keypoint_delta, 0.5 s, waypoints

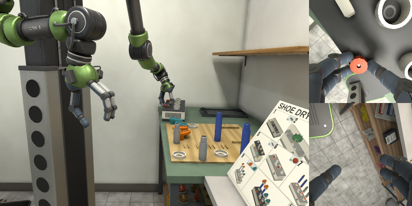R -149 157 546, 35 93 -12, 88 -37 -31, 60, tips 0 -39 145, 12 38 146, -12 38 146. L 83 303 1399, 0 100 0, 73 0 -69, 20, tips 0 18 146, 12 -19 147, -12 -19 147. Base. Camera 396, 0 21 98, 100 -1 0

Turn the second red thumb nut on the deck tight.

R500500500496502502504498499t500500500i500500500m500500500 L498499499468501507530501492t500476488i500518493m500518493 B500500500
